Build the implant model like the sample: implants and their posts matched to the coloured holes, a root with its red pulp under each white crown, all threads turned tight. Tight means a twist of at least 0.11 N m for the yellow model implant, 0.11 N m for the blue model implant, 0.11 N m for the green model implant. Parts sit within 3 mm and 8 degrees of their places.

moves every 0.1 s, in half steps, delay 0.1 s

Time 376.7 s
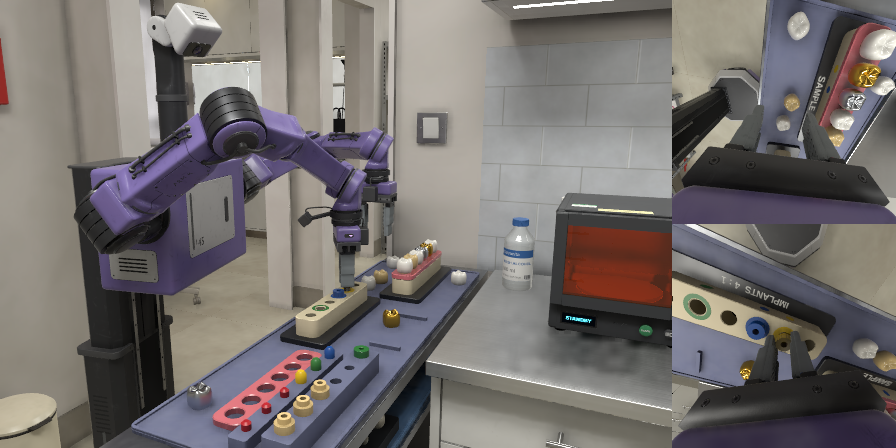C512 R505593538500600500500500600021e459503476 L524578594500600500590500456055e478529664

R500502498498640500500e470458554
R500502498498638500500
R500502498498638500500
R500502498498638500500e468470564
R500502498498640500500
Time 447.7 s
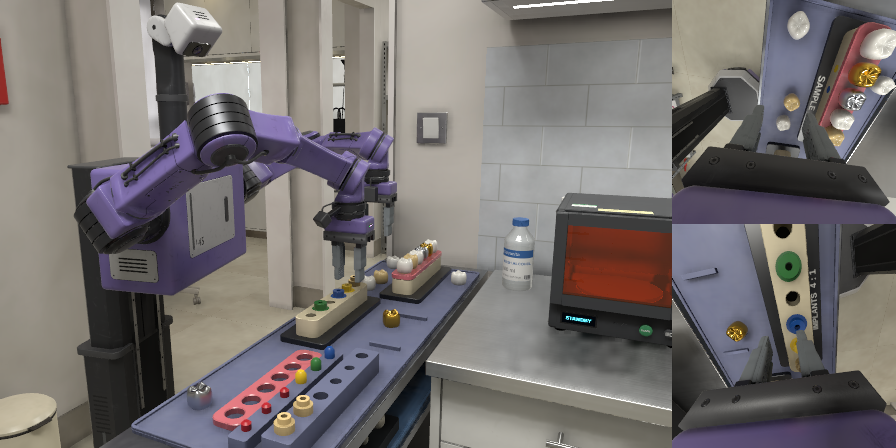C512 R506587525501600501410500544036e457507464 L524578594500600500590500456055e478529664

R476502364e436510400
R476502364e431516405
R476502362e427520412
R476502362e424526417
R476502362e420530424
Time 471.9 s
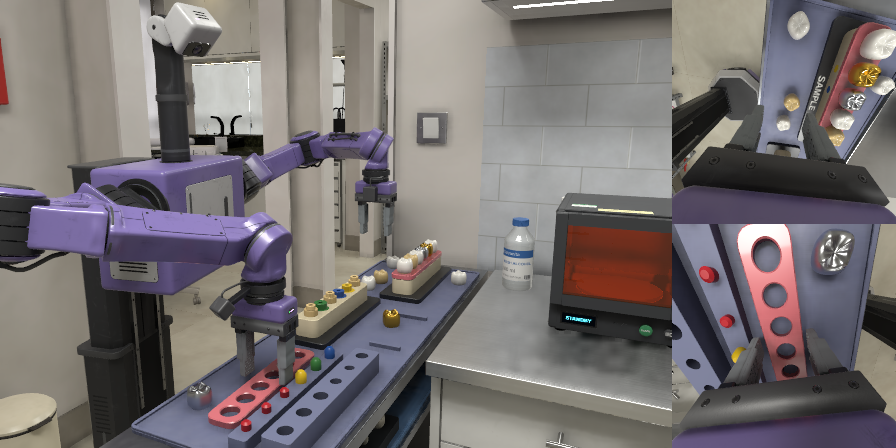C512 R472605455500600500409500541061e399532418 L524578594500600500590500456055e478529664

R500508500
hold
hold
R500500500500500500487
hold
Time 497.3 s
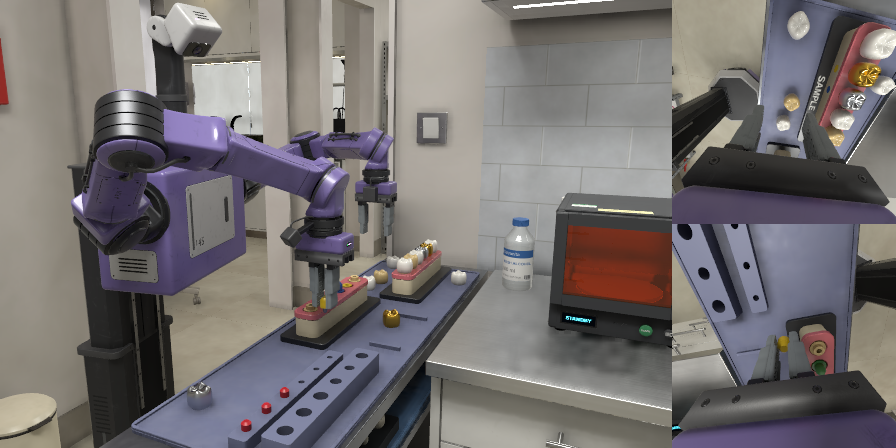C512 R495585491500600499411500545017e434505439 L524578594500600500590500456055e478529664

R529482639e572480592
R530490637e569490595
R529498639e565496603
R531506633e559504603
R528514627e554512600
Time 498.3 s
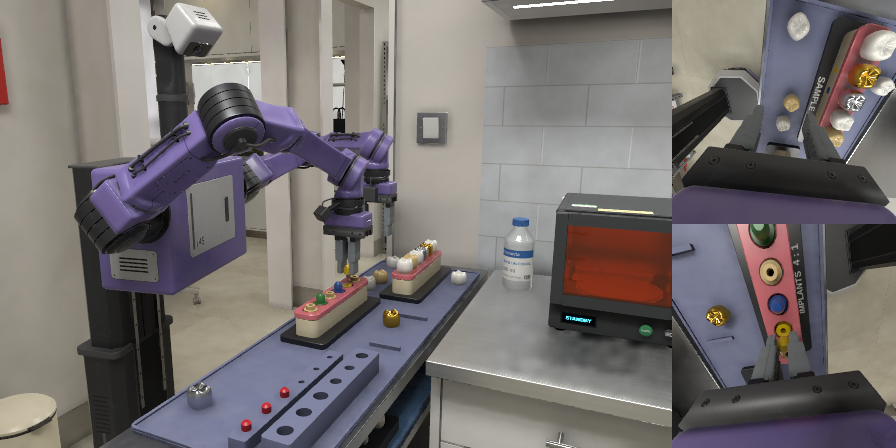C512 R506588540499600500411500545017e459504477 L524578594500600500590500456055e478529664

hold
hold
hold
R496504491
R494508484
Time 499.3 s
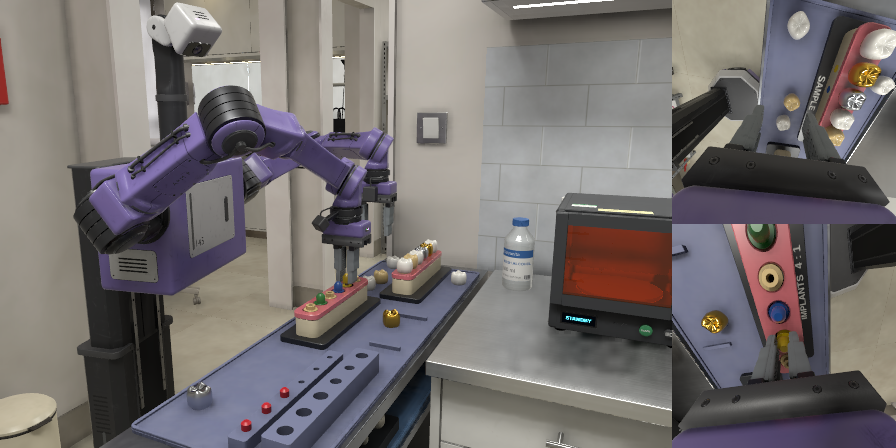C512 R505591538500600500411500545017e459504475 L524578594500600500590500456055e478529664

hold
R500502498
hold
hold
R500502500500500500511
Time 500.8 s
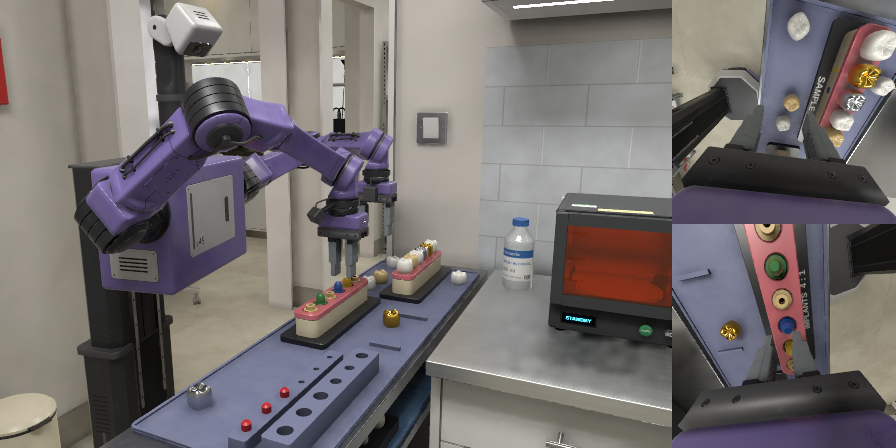C512 R502584525500600500411500545025e452501463 L524578594500600500590500456055e478529664

R465502366e433506397
R465504366e426512399
R465506366e423518405
R465508366e417526409
R464512363e414534415
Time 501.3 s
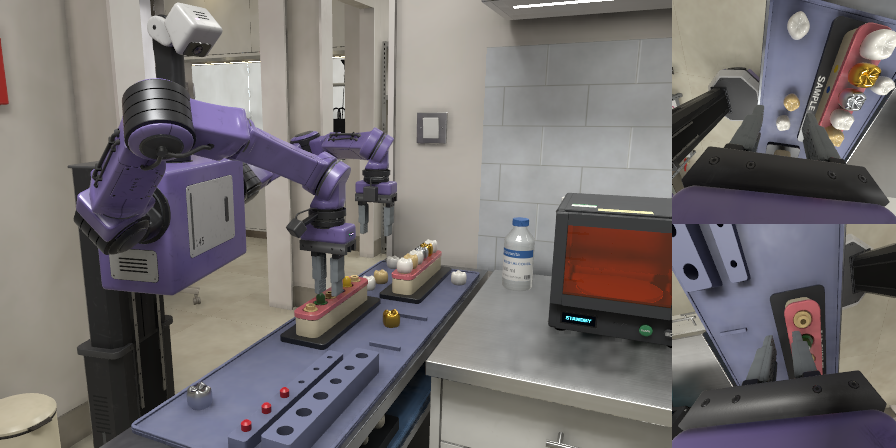C512 R494585496500600501411500545025e436504441 L524578594500600500590500456055e478529664

R464514363e411542420
R464514363e409550426
R465514366e407556434
R465514366e407562442
R465516366
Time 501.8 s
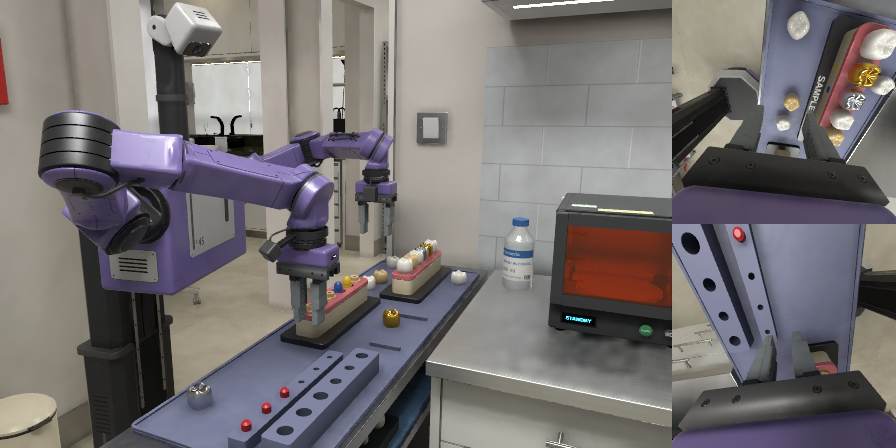C512 R488588470500600501411500545025e420512428 L524578594500600500590500456055e478529664

R466516364
R468518371
R472524380
R479532408
R492540449
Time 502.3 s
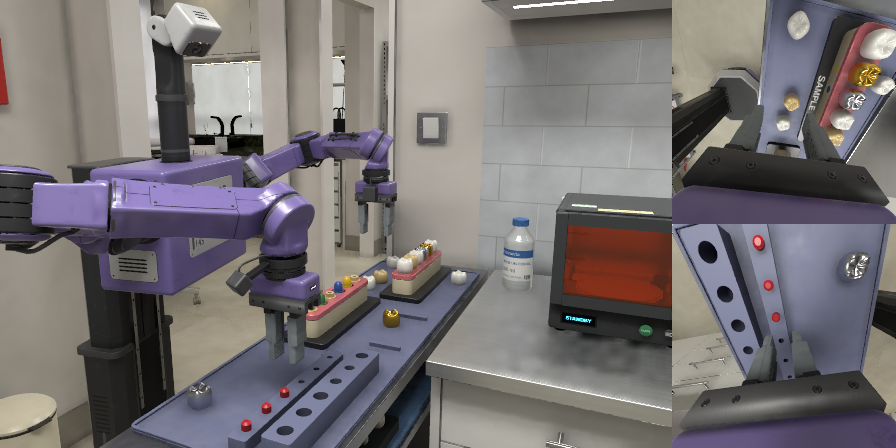C512 R481592443500600501411500545025e401527419 L524578594500600500590500456055e478529664

R502534482
hold
R504508501
hold
R498500500
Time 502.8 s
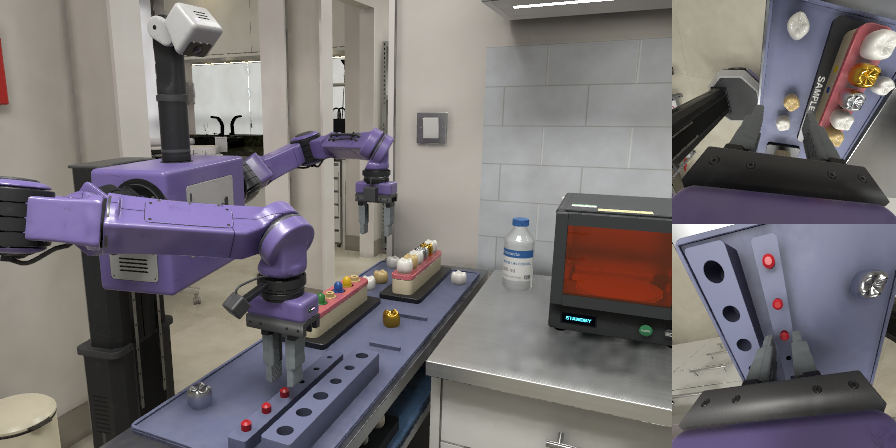C512 R481597439500600500410500545025e400530418 L524578594500600500590500456055e478529664

hold
hold
hold
R500514502
R500528502
R500534502
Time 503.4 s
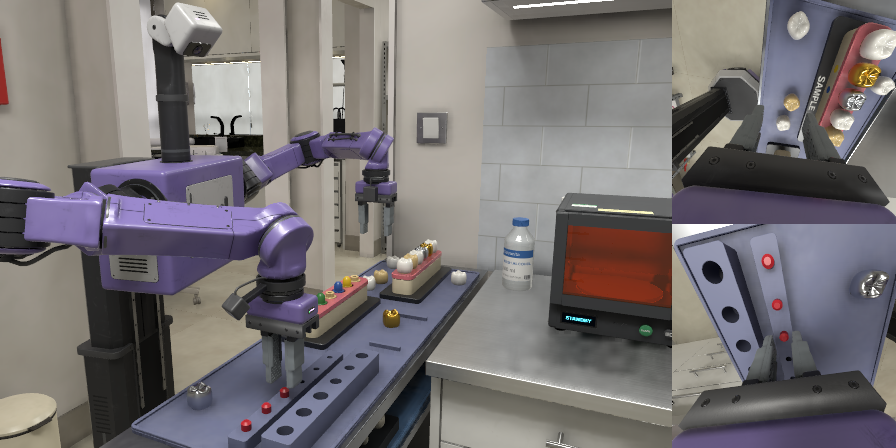C512 R481599439500600500411500545025e400531418 L524578594500600500590500456055e478529664

R500528500
R500516500
hold
hold
hold
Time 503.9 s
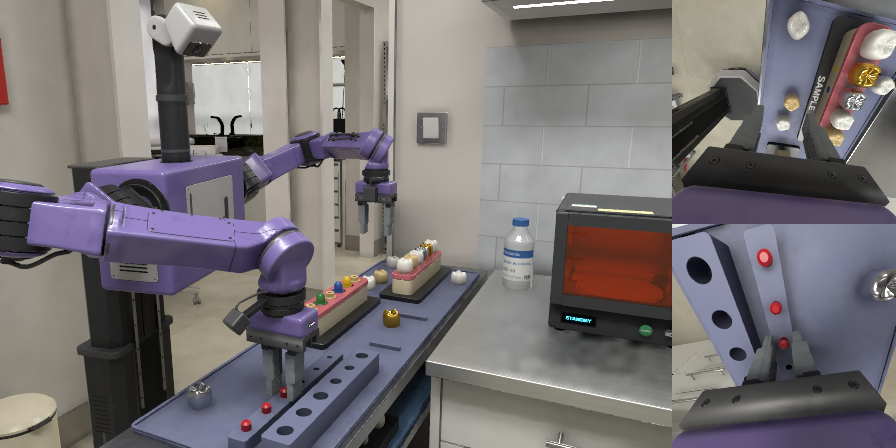C512 R481602439500600500411500545025e401531418 L524578594500600500590500456055e478529664

R500500500500500500475
hold
hold
hold
R498488500
R498464500e492502500
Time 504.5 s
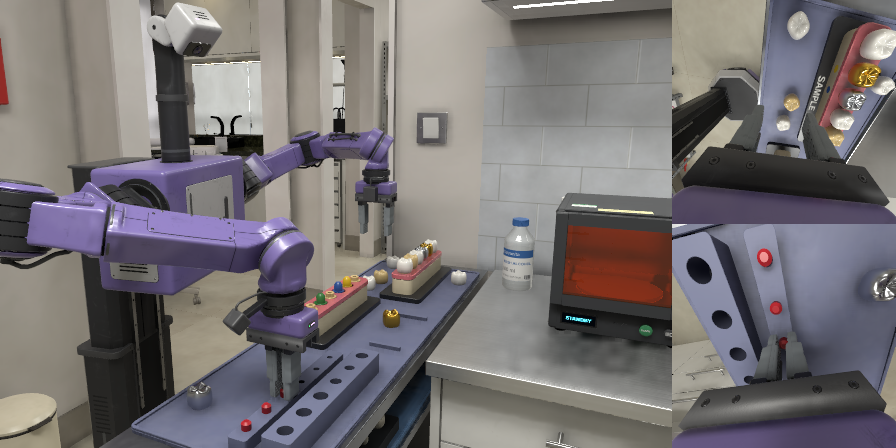C512 R481602439500600500411500545013e401531418 L524578594500600500590500456055e478529664

R503446519e501488502
R514440551
R524446586
R530458611
R533468626
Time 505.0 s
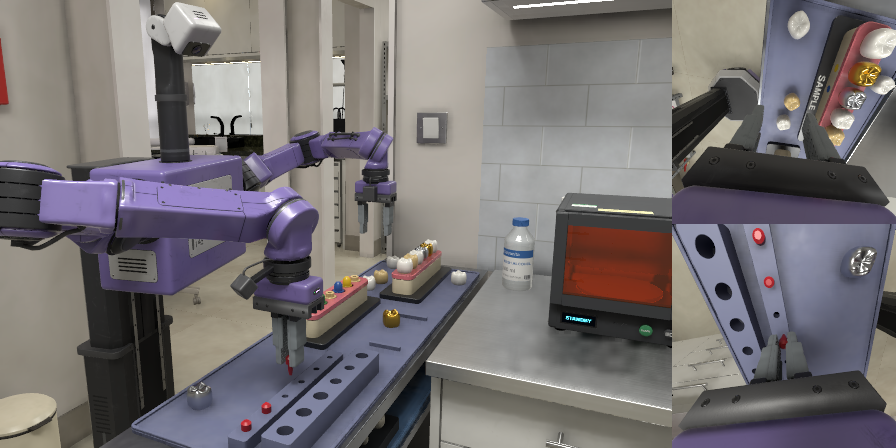C512 R484591451500600499411500545013e407522421 L524578594500600500590500456055e478528664

R534474630e582432543
R534474630e585438550
R534474630e583444556
R534474630e583446564
R536474630e582452570
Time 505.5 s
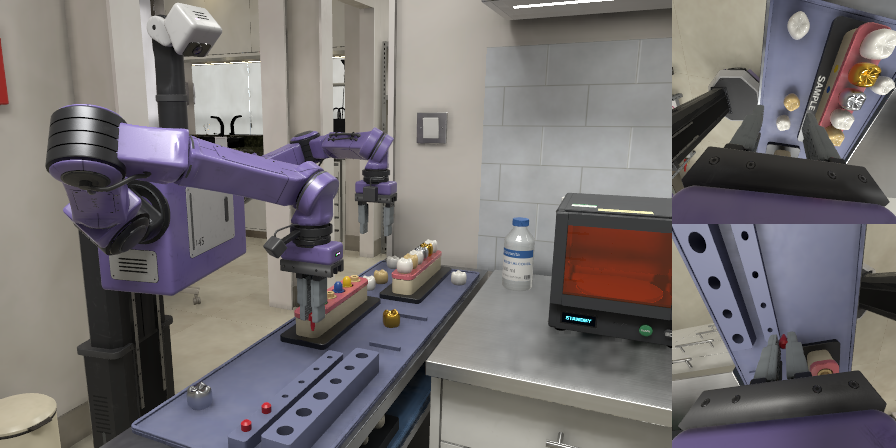C512 R490586475500600499411500545013e422510429 L524578594500600500590500456055e478529664

R536476630e580458576
R536476630e576462583
R535478632e573470586
R535482632e570478592
R535490632e569486595
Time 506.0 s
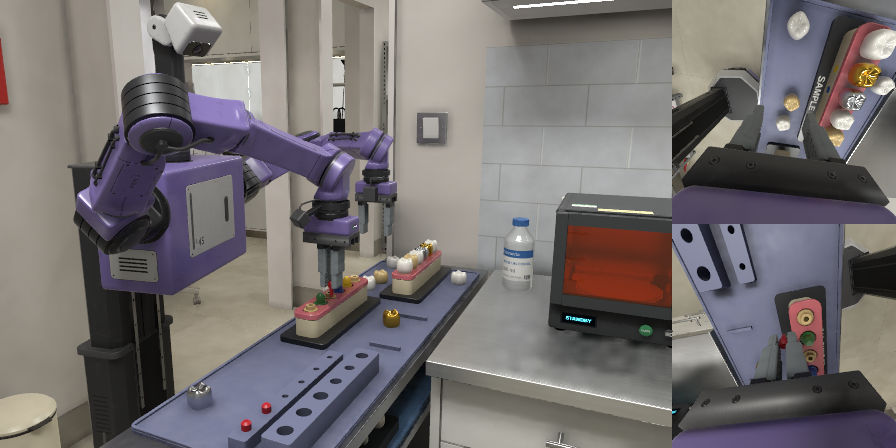C512 R498581503499600499411500545013e439501447 L524578594500600500590500456055e478528664

R535496632e566494599
R537498633e561502602
R535500632e556508605
R534504628e550514605
R532506619e543520599
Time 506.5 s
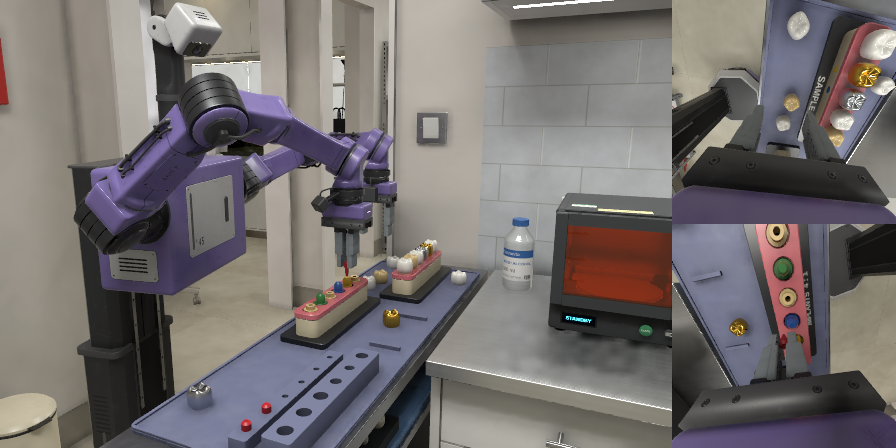C512 R506580532499600499411500545013e453499469 L524578594500600500590500456055e478529664

R527514597e534524580
R520524563
R511526532
R504518509
hold
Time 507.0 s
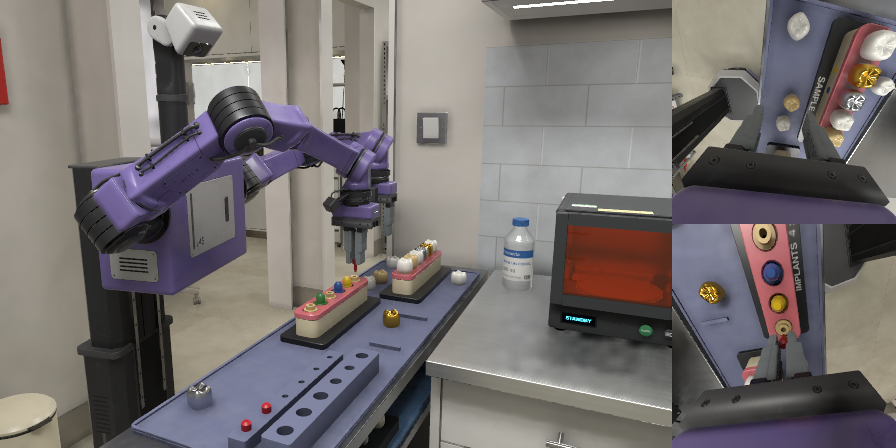C512 R510584548499600500411500545013e461504485 L524578594500600500590500456055e478529664

hold
hold
hold
R498504493
R495508488
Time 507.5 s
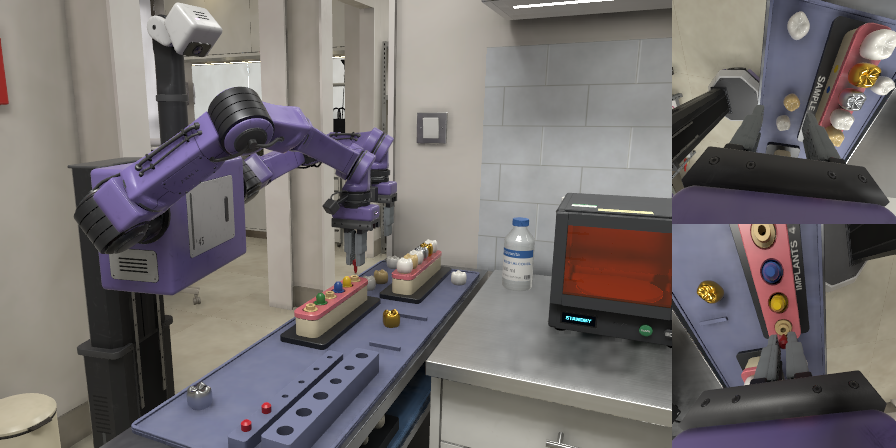C512 R510584548500600500411500545013e461504485 L524578594500600500590500456055e478529664

R495520488
R496530493
R499532498
R500526500
R500516500
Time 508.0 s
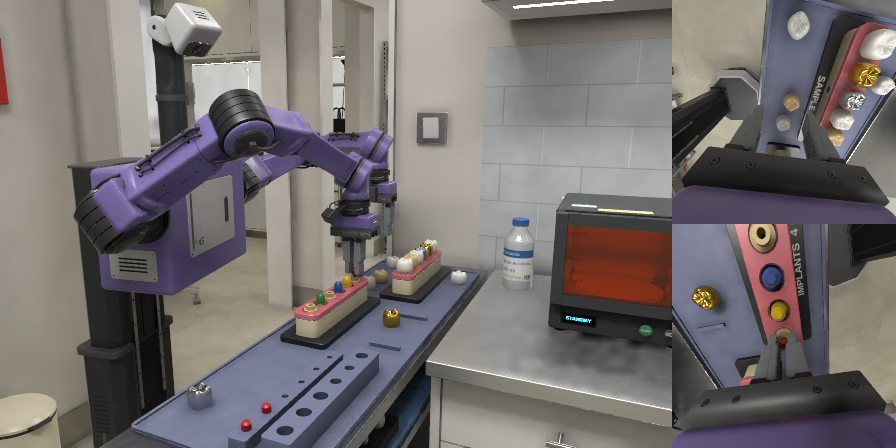C512 R509590546500600500411500545013e462505484 L524578594500600500590500456055e478529664

hold
hold
hold
hold
R500502500500500500511
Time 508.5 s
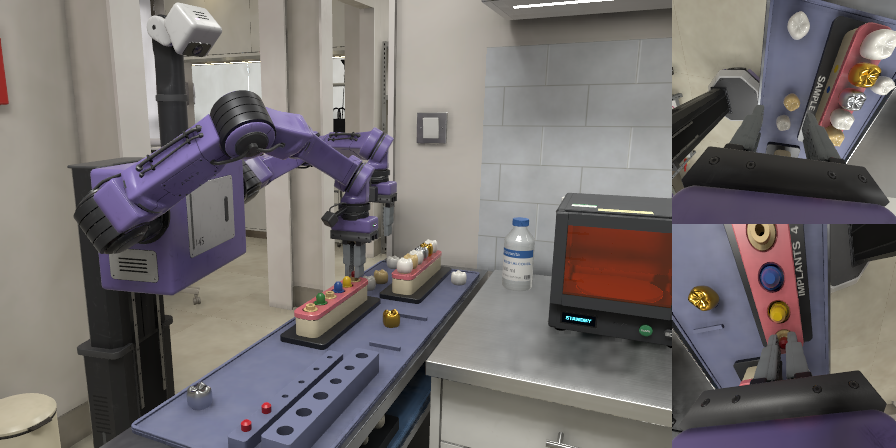C512 R509590547500600500411500545013e462506484 L524578594500600500590500456055e478529664

hold
hold
hold
R500490500
R500476500
R495464480
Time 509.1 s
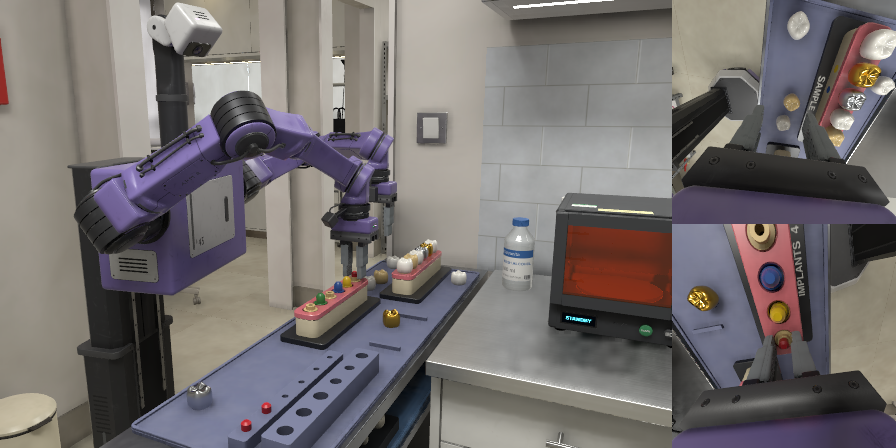C512 R509591547500600500411500545024e462506484 L524578594500600500590500456055e478529664

R484462447e476476447
R473472409e465474417
R467484385e455478398
R462496371e448486394
R460502369e442492393
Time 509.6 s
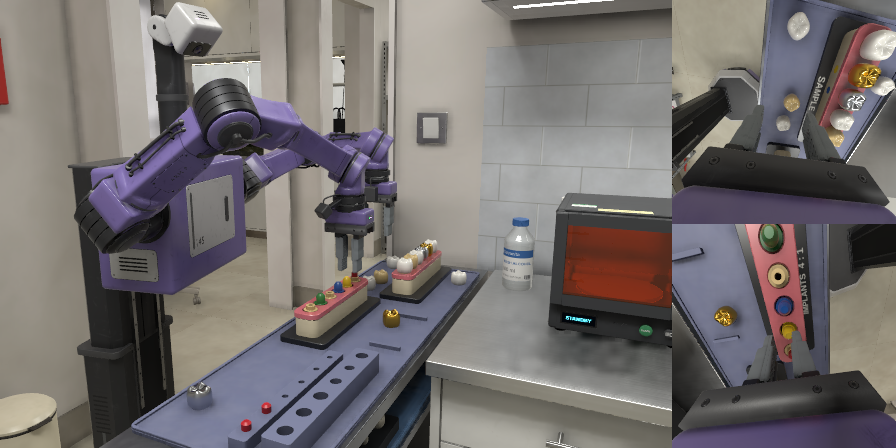C512 R505584531501600500411500545024e454500468 L524578594500600500590500456055e478529664

R460504369e437498396
R460504371e432504399
R460504369e428512402
R460506369e422520407
R461508367e417526411
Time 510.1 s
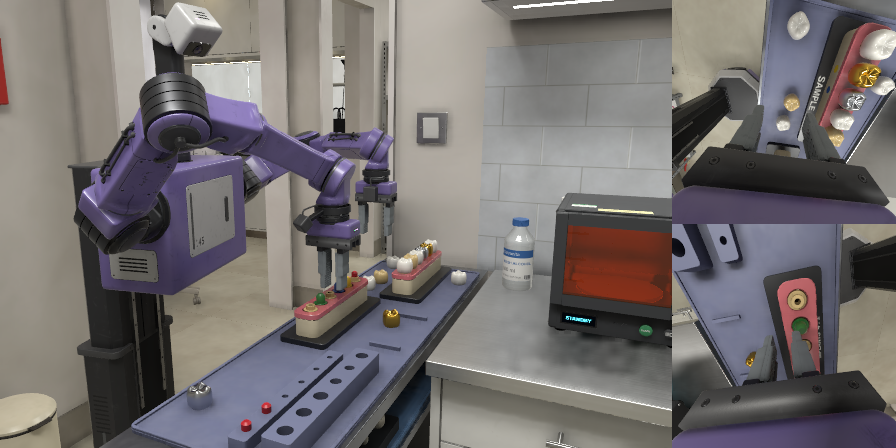C512 R498585506501600501411500545024e442501449 L524578594500600500590500456055e478529664

R460512369e413534417
R460512369e410540422
R460512369e409548428
R460512369e409554436
R461512367e405562442
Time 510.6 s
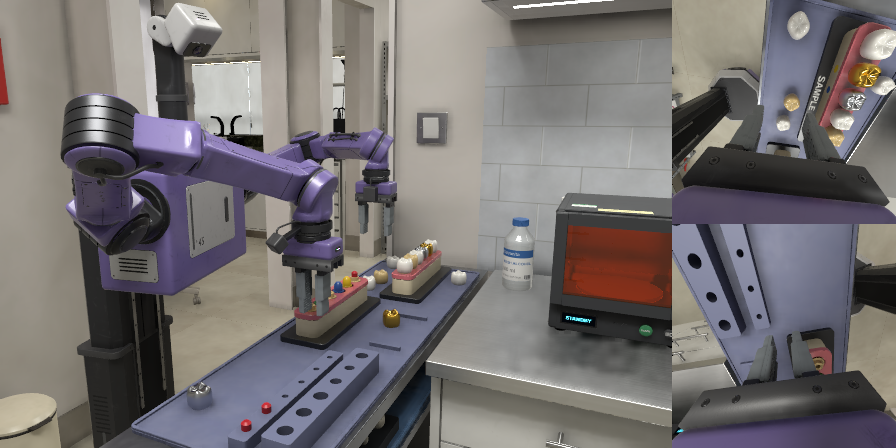C512 R489587478500600501411500545024e423508431 L524578594500600500590500456055e478529664

R460514369e407570450
R460514369e410580457
R460514369
R460512369e420600472
R463516373e433602481
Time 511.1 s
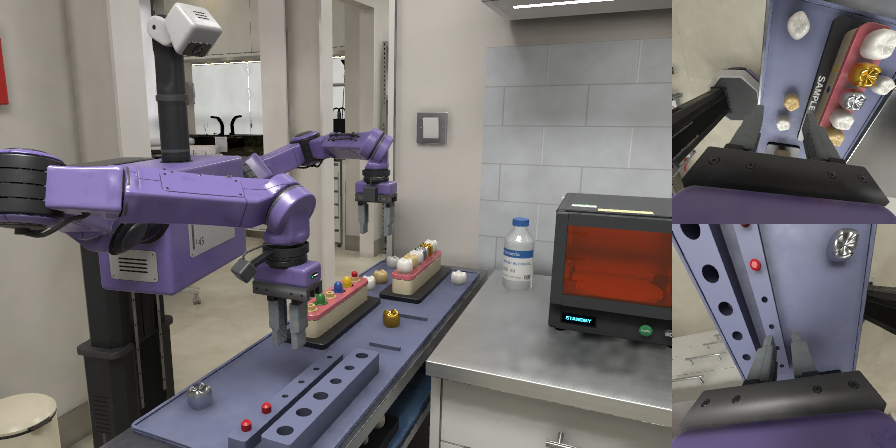C512 R481589450501600501410500545024e402524420 L524578594500600500590500456055e478529664

R467524383
R479532410
R492538451
R500532484
R502520499
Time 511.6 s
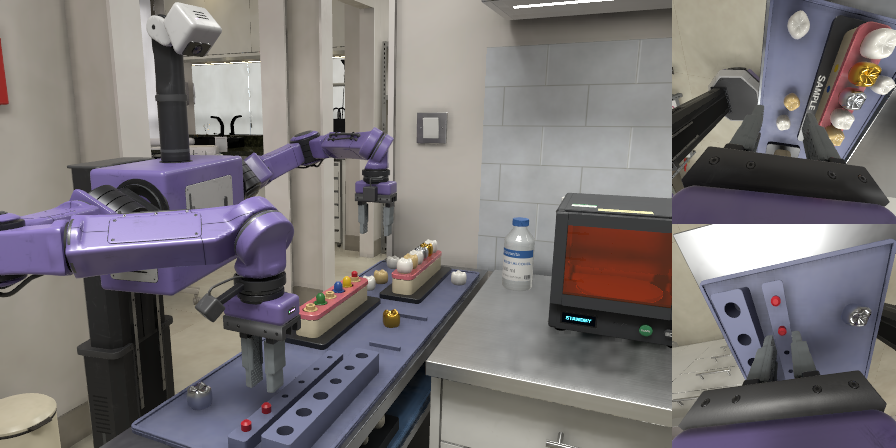C512 R475595428500600501411500545024e392541418 L524578594500600500590500456055e478529664

hold
hold
R500500500
hold
hold
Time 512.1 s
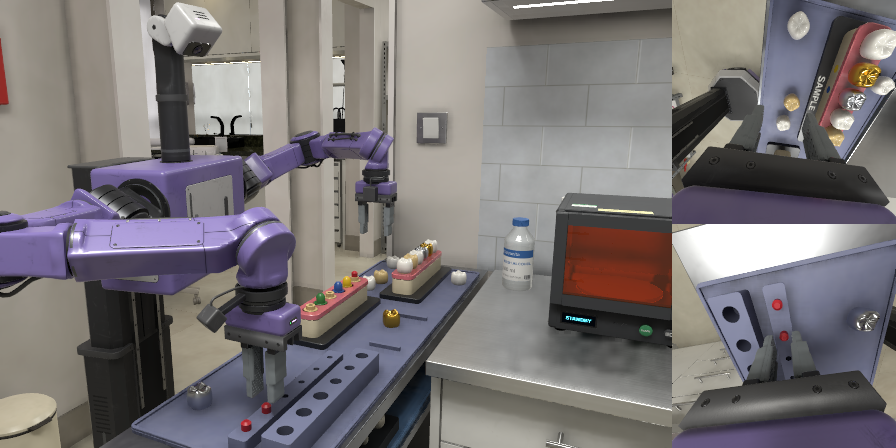C512 R475597428500600500411500545024e392541418 L524578594500600500590500456055e478529664

R500514500
R500528500
R500534500
R500528500
hold
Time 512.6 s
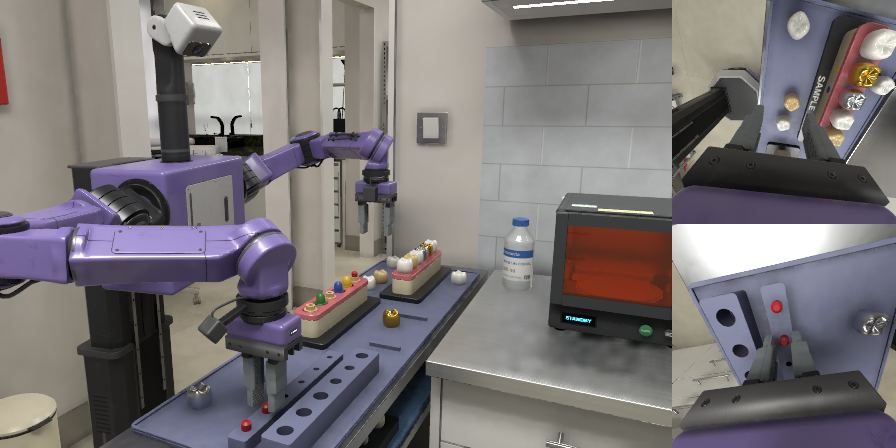C512 R475602428500600500411500545024e392541417 L524578594500600500590500456055e478529664

hold
hold
R500500500500500500476
hold
hold
